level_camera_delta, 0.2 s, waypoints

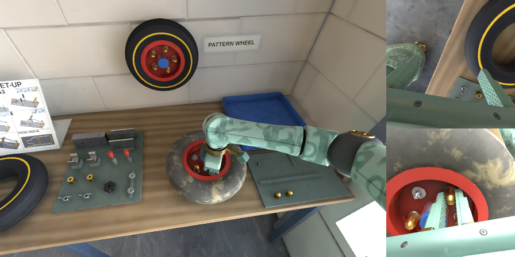R 68 575 341, 0 100 0, -26 0 -96, 16. L -590 475 120, 0 100 -1, -32 1 95, 96. Base. Head -9 47. Camera 675, 0 73 68, 100 0 0

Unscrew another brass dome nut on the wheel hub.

R500500501500499499492 L500500500500501500500 B500500500 E499500
